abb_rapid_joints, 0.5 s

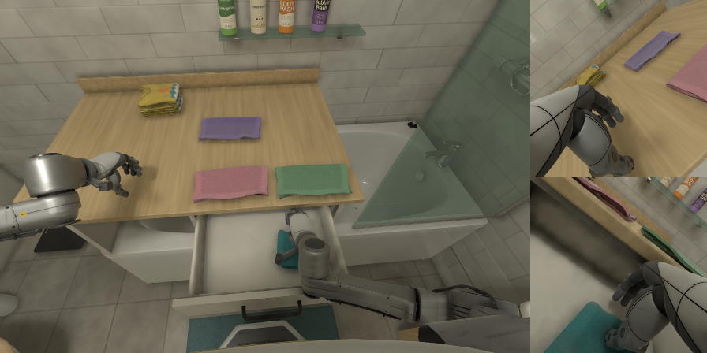R joints 10 34 -67 104 -31 -63 87, 476 -128 750, 23 0 -97, 97 0 23, 45, tips 14 20 134, 25 81 135, 7 82 135, -11 82 131. L joints 34 80 -67 121 21 -41 73, 575 353 952, 8 -2 -100, -98 17 -9, 55, tips 13 -15 134, 25 -87 135, 6 -87 135, -12 -87 131. Torso joints 817. Base. Head -5 52. Camera 130 -5 1514, 61 -5 -79, -8 -100 0
T_ROB_R: MoveAbsJ [9.6,33.9,-67.4,103.5,-30.8,-63.2,87.0], vmax, fine, tool0;
T_ROB_R: g_MoveTo 45.3;
T_ROB_R: Set_thumb [13.6,20.0,133.7];
T_ROB_R: Set_index [25.2,81.3,135.2];
T_ROB_R: Set_middle [6.6,81.5,135.1];
T_ROB_R: Set_ring [-11.3,81.7,131.5];
T_ROB_L: MoveAbsJ [34.1,80.0,-66.8,121.4,20.6,-41.1,72.6], vmax, fine, tool0;
T_ROB_L: g_MoveTo 55.1;
T_ROB_L: Set_thumb [12.8,-15.2,134.1];
T_ROB_L: Set_index [24.9,-86.6,135.3];
T_ROB_L: Set_middle [6.5,-86.6,135.5];
T_ROB_L: Set_ring [-11.7,-86.8,131.1];
Set_torso [816.7];
Set_base [0.0,0.0,0.0];
Set_head [-4.9,52.0];

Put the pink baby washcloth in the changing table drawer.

T_ROB_R: MoveAbsJ [9.5,34.1,-67.2,104.7,-30.4,-64.0,86.2], vmax, fine, tool0;
T_ROB_R: g_MoveTo 44.9;
T_ROB_R: Set_thumb [14.0,20.3,133.7];
T_ROB_R: Set_index [25.1,80.6,135.2];
T_ROB_R: Set_middle [6.6,81.6,135.0];
T_ROB_R: Set_ring [-11.2,82.2,131.4];
T_ROB_L: MoveAbsJ [34.0,80.0,-66.7,121.5,20.4,-41.1,72.7], vmax, fine, tool0;
T_ROB_L: g_MoveTo 55.4;
T_ROB_L: Set_thumb [13.0,-15.6,134.1];
T_ROB_L: Set_index [24.9,-86.7,135.3];
T_ROB_L: Set_middle [6.5,-86.7,135.5];
T_ROB_L: Set_ring [-11.6,-86.2,131.1];
